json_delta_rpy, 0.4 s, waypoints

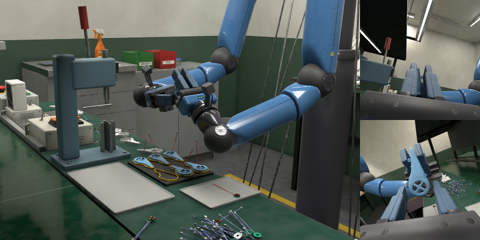R 413 67 211, -26 96 14, 94 28 -19, 52. L 419 87 277, 23 -75 62, -96 -26 5, 16. Base. Camera 740 1178 426, -28 -93 -24, -96 28 1

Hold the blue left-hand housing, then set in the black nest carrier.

{"right": {"position": {"x": 0.2, "y": -0.5, "z": -0.1}, "grip": 0.13}, "left": {"position": {"x": 0.1, "y": 0.1, "z": 0.0}, "grip": 0.10}, "base": {"forward": 0.1, "left": 0.1, "turn_left": 0.0}}
